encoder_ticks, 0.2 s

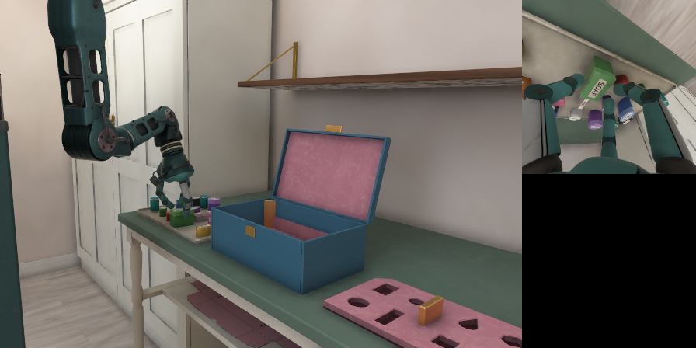R joints -34 -4 108 -27 -109 -62, 348 150 65, 16 27 -95, -6 96 27, 39, tips 0 -50 153, 15 8 152, -14 8 153. Torso joints 719. Base. Camera -109 -907 349, 57 80 -17, 82 -58 2
1658,2005,3281,1741,811,1339,39,0,-50,153,15,8,152,-14,8,153,719,0,0,2048

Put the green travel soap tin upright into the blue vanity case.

1657,2000,3246,1747,846,1359,39,0,-50,153,15,9,153,-14,9,153,719,0,0,2048
